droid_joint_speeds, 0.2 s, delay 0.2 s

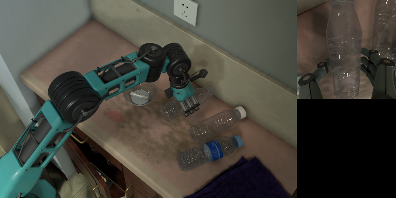R joints 59 42 64 14 65 82, 299 -553 1067, -1 -18 -98, -90 -43 9, 56, tips 0 -37 122, 19 33 123, 0 33 123, -19 33 123. Camera -350 -408 2071, 56 -2 -83, -7 -100 -2

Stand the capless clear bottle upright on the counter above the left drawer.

[-0.38, -0.62, 0.92, -0.02, -0.94, 0.19, 0.61, 0.000, 0.000, 0.000, 0.000, 0.000, 0.000, 0.000, 0.000, 0.000, 0.000, 0.000, 0.000]
